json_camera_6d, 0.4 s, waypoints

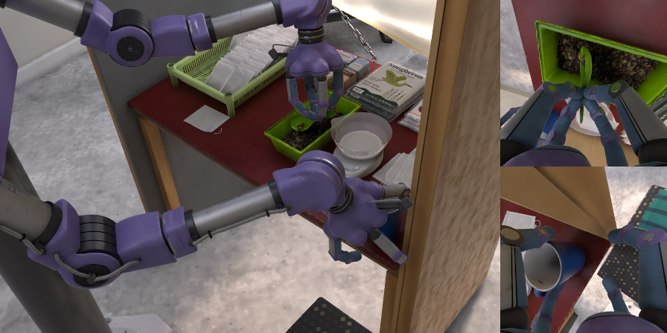R 265 135 1144, 57 41 71, -70 70 15, 123, tips 0 -76 178, 67 0 179, 0 67 179, -70 1 179. L 165 -128 1357, 13 88 45, -18 -42 89, 6, tips 0 13 175, 13 -1 175, 3 -12 175, -11 1 174. Camera 969, -10 -71 -69
{"right": {"position": [0.265, 0.135, 1.144], "rotation": [0.435, 0.585, -0.685, -0.700, 0.698, 0.152], "gripper": 0.123, "thumb": [0.000, -0.076, 0.178], "index": [0.067, 0.000, 0.179], "middle": [0.000, 0.067, 0.179], "ring": [-0.070, 0.001, 0.179]}, "left": {"position": [0.165, -0.128, 1.357], "rotation": [-0.975, 0.199, -0.102, -0.179, -0.422, 0.889], "gripper": 0.006, "thumb": [0.000, 0.013, 0.175], "index": [0.013, -0.001, 0.175], "middle": [0.003, -0.012, 0.175], "ring": [-0.011, 0.001, 0.174]}}

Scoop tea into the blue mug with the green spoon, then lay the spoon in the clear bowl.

{"right": {"position": [0.264, 0.136, 1.145], "rotation": [0.436, 0.580, -0.688, -0.699, 0.700, 0.148], "gripper": 0.102, "thumb": [0.000, -0.068, 0.178], "index": [0.061, 0.000, 0.178], "middle": [0.000, 0.061, 0.178], "ring": [-0.060, -0.002, 0.178]}, "left": {"position": [0.194, -0.159, 1.374], "rotation": [-0.870, 0.458, -0.182, -0.349, -0.312, 0.884], "gripper": 0.000, "thumb": [-0.001, 0.010, 0.173], "index": [-0.001, 0.000, 0.166], "middle": [-0.001, 0.005, 0.163], "ring": [0.008, -0.007, 0.160]}}
